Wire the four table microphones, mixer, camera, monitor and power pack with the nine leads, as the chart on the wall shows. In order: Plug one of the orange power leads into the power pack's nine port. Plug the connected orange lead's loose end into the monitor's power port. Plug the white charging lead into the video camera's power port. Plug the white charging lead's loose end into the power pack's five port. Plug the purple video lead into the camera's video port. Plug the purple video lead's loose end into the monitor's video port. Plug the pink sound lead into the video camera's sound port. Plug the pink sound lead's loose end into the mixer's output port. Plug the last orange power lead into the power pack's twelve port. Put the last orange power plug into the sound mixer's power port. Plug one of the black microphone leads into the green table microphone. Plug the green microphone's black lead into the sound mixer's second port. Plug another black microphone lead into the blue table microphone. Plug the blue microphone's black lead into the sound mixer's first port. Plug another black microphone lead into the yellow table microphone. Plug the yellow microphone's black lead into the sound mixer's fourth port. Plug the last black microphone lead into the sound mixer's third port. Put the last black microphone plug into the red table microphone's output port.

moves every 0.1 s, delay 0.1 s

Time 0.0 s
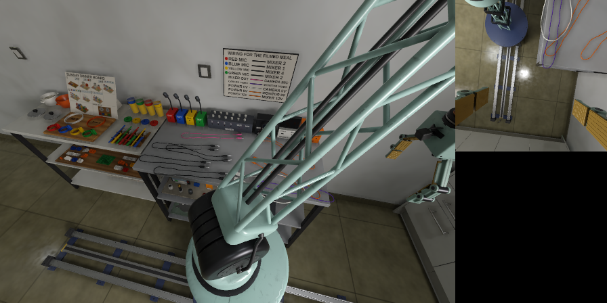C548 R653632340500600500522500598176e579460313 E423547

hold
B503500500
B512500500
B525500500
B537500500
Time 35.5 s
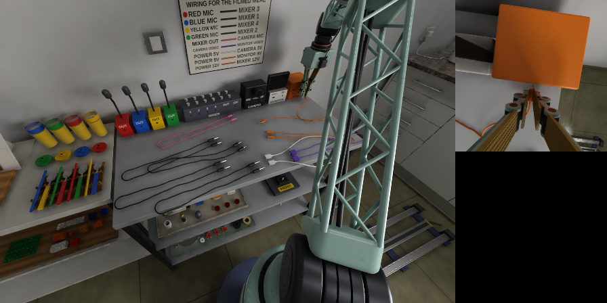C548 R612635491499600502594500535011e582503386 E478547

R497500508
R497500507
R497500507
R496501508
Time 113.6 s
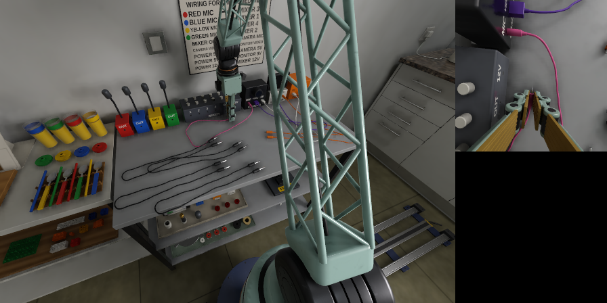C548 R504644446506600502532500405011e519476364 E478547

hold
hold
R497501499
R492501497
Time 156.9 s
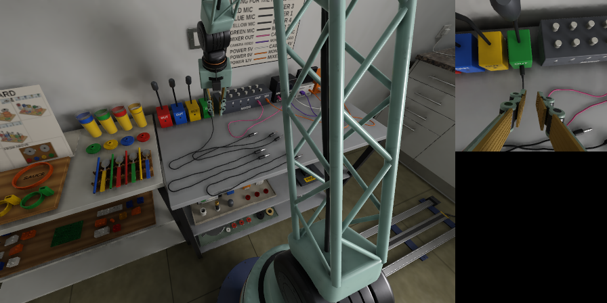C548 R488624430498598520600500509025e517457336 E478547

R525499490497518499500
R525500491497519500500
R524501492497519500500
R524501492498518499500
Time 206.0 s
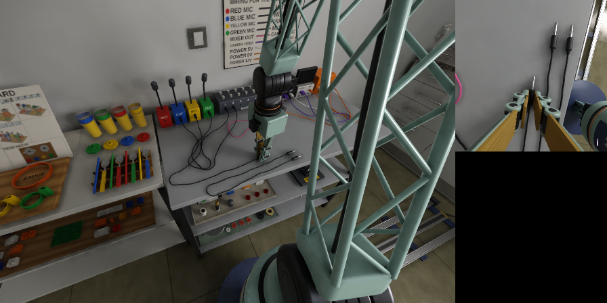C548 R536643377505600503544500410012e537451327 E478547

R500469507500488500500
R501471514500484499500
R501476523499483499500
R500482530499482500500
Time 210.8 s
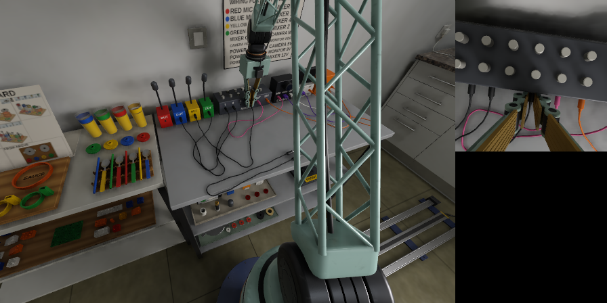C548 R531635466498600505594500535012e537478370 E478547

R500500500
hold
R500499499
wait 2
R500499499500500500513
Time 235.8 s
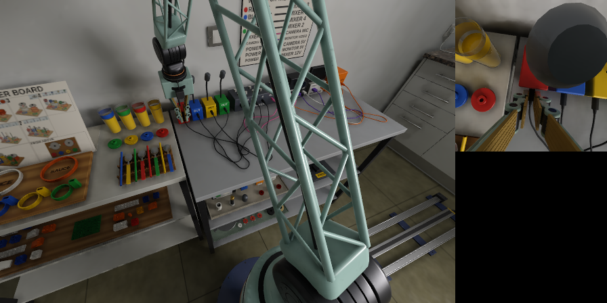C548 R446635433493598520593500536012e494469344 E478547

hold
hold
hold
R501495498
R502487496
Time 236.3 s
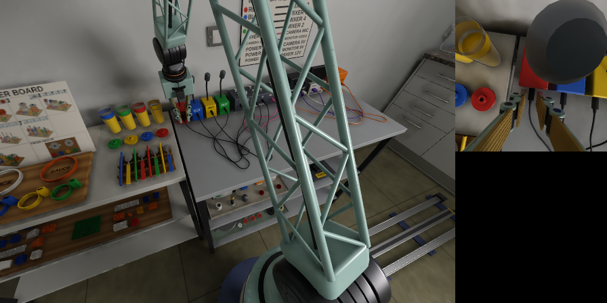C548 R446635432493598520593500536025e494468344 E478547

R508479490
R516474483
R525472476
R531472471
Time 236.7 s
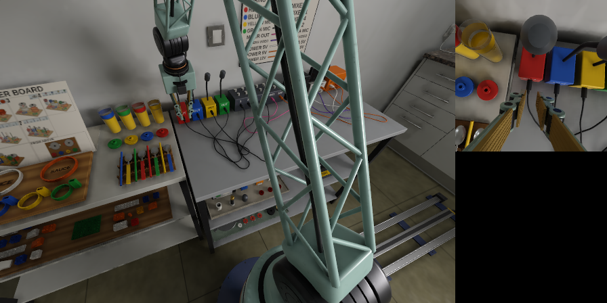C548 R451625427492598521593500536025e499463337 E478547

R535474469
R537476469
R537477469
R537477468
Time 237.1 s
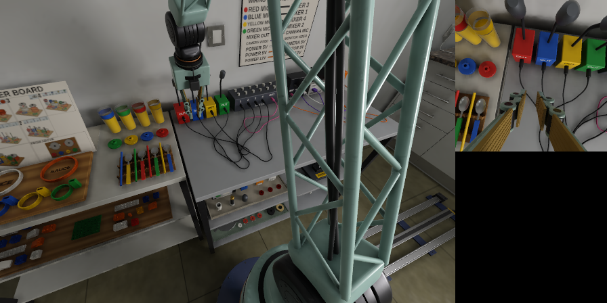C548 R466614413492597521593500536025e511451321 E478547

R536478469
R534480471
R529483476
R522487482
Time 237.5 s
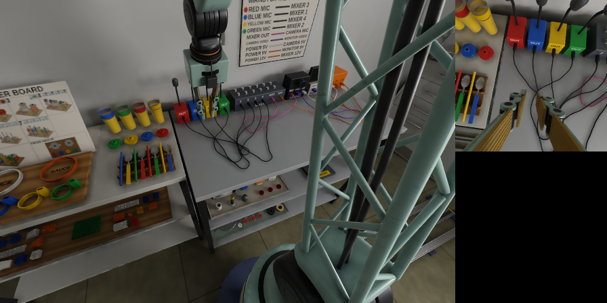C548 R481604400491597522593500536025e523443304 E478547

R513493490
R506498496
hold
R500500500
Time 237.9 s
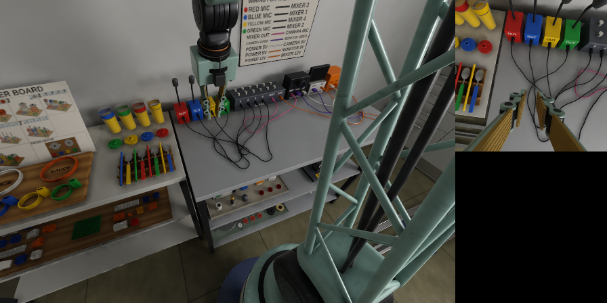C548 R486602396492598521593500536025e528441297 E478547

hold
hold
hold
hold
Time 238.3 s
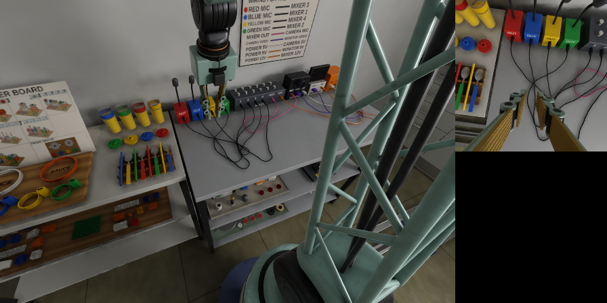C548 R486602396493598520593500536025e528441298 E478547

hold
hold
hold
hold
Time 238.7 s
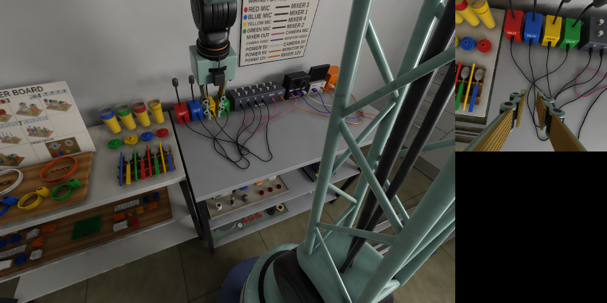C548 R486602396493598520593500536025e528441298 E478547

hold
hold
hold
hold
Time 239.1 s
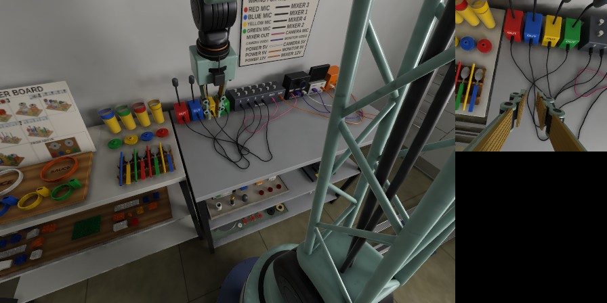C548 R486602396493598520593500536025e528441298 E478547

done
